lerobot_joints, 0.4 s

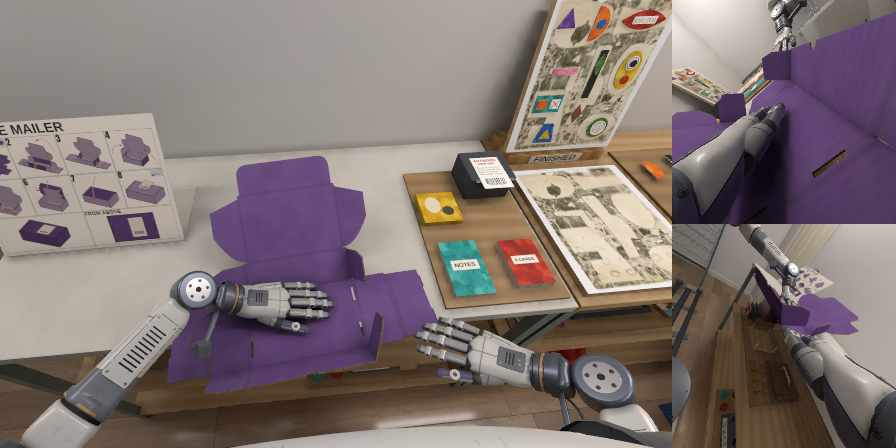R joints -42 21 21 119 86 -66 -82, 256 -259 843, 17 28 -95, 49 81 32, 28, tips 55 104 74, 26 141 100, 5 153 102, -18 145 98, -40 123 85. L joints 10 31 -36 95 82 -61 -73, 395 71 810, 1 -29 -96, 0 96 -29, 30, tips 56 -104 74, 27 -143 97, 4 -154 101, -18 -145 98, -40 -123 85. Torso joints 796. Base. Head -6 52. Camera 121 -8 1501, 62 -6 -79, -10 -100 0
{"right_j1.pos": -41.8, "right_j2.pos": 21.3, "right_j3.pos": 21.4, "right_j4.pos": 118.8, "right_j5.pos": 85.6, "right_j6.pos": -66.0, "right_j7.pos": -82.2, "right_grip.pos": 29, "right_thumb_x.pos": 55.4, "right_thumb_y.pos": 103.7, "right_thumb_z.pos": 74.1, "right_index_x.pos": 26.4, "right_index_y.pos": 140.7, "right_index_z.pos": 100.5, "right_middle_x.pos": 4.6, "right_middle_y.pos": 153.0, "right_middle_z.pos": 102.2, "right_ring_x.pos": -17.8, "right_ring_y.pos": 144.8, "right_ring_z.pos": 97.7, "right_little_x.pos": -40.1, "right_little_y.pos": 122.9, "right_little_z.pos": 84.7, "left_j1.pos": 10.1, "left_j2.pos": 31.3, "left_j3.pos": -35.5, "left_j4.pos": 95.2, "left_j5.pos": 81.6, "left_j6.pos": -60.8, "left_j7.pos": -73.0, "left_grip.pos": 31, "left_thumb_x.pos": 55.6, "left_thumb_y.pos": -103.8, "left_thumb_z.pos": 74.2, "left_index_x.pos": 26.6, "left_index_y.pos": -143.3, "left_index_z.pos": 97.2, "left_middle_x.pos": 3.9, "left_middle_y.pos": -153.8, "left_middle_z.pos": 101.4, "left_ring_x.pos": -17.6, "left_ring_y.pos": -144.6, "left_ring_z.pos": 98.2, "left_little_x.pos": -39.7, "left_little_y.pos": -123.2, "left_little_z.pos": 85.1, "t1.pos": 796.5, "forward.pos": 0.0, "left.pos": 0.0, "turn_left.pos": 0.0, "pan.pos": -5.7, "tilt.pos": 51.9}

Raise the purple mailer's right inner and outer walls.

{"right_j1.pos": -48.4, "right_j2.pos": 12.5, "right_j3.pos": 23.0, "right_j4.pos": 117.6, "right_j5.pos": 88.1, "right_j6.pos": -56.7, "right_j7.pos": -87.8, "right_grip.pos": 30, "right_thumb_x.pos": 56.2, "right_thumb_y.pos": 104.2, "right_thumb_z.pos": 74.2, "right_index_x.pos": 26.4, "right_index_y.pos": 142.4, "right_index_z.pos": 98.4, "right_middle_x.pos": 4.6, "right_middle_y.pos": 153.0, "right_middle_z.pos": 102.1, "right_ring_x.pos": -17.6, "right_ring_y.pos": 145.2, "right_ring_z.pos": 97.2, "right_little_x.pos": -40.3, "right_little_y.pos": 123.1, "right_little_z.pos": 84.5, "left_j1.pos": 11.0, "left_j2.pos": 31.2, "left_j3.pos": -37.3, "left_j4.pos": 94.8, "left_j5.pos": 77.7, "left_j6.pos": -61.4, "left_j7.pos": -70.0, "left_grip.pos": 15, "left_thumb_x.pos": 55.7, "left_thumb_y.pos": -103.7, "left_thumb_z.pos": 74.2, "left_index_x.pos": 27.2, "left_index_y.pos": -139.6, "left_index_z.pos": 100.7, "left_middle_x.pos": 4.4, "left_middle_y.pos": -132.3, "left_middle_z.pos": 119.6, "left_ring_x.pos": -17.6, "left_ring_y.pos": -142.7, "left_ring_z.pos": 100.2, "left_little_x.pos": -39.9, "left_little_y.pos": -122.6, "left_little_z.pos": 84.8, "t1.pos": 796.2, "forward.pos": -0.1, "left.pos": -0.1, "turn_left.pos": 0.0, "pan.pos": -5.6, "tilt.pos": 51.9}
